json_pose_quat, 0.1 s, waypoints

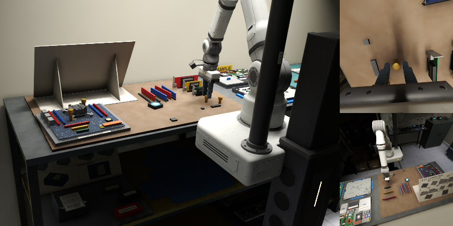R 492 -90 900, 0 0 -100, 100 -8 0, 30. Base. Camera -696 832 1430, 78 -48 -39, -50 -86 6
{"arm": {"position": [0.492, -0.090, 0.900], "rotation": [0.002, 0.735, 0.678, 0.001], "gripper": 0.030}, "base": [0.000, 0.000, 0.000]}

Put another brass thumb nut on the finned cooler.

{"arm": {"rotation": [0.002, 0.733, 0.680, 0.001], "gripper": 0.014}, "base": [0.000, 0.000, -0.001]}
